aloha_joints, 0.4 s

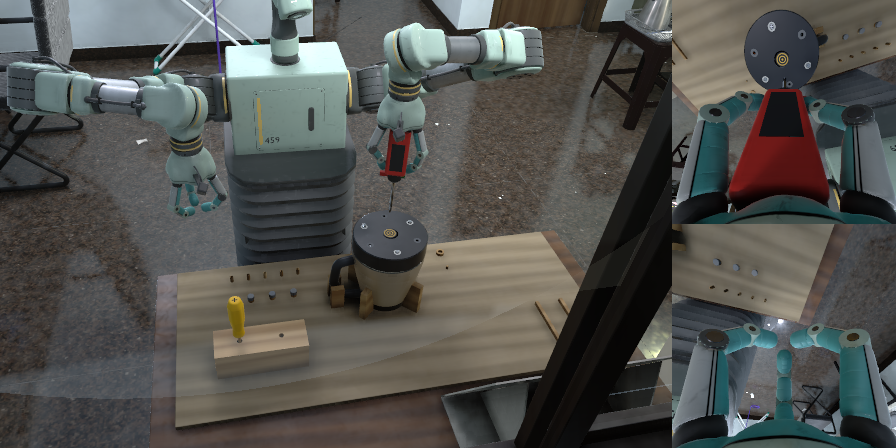R joints 128 50 -105 131 -96 104 -33, 343 -215 276, 0 0 -100, -24 -97 0, 17, tips 0 -17 132, 14 8 132, -14 8 132. L joints 130 44 -93 118 -95 122 -44, 353 194 370, 0 0 -100, 22 -98 0, 36, tips 0 29 145, 28 -14 146, -13 -13 145. Torso joints 303. Base. Camera 1312 -103 1046, -75 14 -65, 16 99 3
[2.273, 0.775, -1.622, 2.055, -1.659, 2.130, -0.768, 0.26, 0.000, 0.029, 0.145, 0.028, -0.014, 0.146, -0.013, -0.013, 0.145, 2.232, 0.879, -1.832, 2.282, -1.667, 1.822, -0.570, 0.12, 0.000, -0.017, 0.132, 0.014, 0.008, 0.132, -0.014, 0.008, 0.132, 0.303, 0.000, 0.000, 0.000]

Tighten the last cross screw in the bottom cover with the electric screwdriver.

[2.211, 0.633, -1.560, 2.061, -1.634, 2.057, -0.584, 0.15, 0.001, 0.001, 0.132, -0.015, 0.014, 0.111, 0.010, -0.004, 0.131, 2.233, 0.880, -1.831, 2.284, -1.666, 1.821, -0.568, 0.12, 0.000, -0.017, 0.132, 0.015, 0.008, 0.132, -0.014, 0.008, 0.132, 0.303, 0.000, 0.000, 0.000]
